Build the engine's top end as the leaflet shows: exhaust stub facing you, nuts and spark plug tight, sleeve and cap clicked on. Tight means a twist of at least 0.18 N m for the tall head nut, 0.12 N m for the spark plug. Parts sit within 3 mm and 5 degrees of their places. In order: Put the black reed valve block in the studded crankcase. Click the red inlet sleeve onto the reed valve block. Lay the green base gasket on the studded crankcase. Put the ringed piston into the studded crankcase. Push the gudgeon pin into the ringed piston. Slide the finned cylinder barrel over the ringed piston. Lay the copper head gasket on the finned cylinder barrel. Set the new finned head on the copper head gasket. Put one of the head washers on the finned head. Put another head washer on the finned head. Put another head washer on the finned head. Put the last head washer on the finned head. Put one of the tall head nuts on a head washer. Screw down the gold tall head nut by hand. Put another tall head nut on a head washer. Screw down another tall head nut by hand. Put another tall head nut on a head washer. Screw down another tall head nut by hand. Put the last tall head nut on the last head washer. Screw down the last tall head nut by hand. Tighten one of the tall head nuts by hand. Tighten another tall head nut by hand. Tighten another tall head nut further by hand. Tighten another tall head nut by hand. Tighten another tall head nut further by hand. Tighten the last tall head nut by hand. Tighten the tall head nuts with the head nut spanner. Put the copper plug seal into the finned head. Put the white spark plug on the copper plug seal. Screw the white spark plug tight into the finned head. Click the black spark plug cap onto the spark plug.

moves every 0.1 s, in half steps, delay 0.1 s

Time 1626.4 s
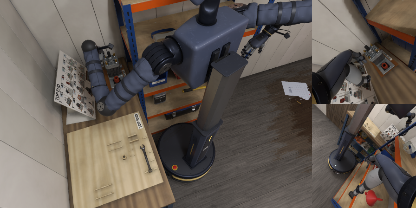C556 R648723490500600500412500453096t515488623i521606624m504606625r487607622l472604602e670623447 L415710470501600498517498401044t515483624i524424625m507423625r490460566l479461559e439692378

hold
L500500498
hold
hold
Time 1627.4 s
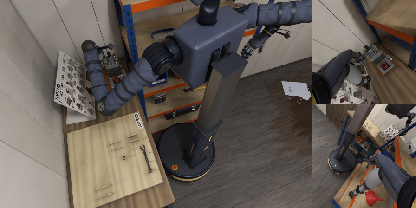C556 R648723490500600500412500453096t515488623i521606624m504606625r487607622l472604602e670623447 L415710470501600498517498401044t515483624i524424625m507423625r490460566l479461559e439692377

done
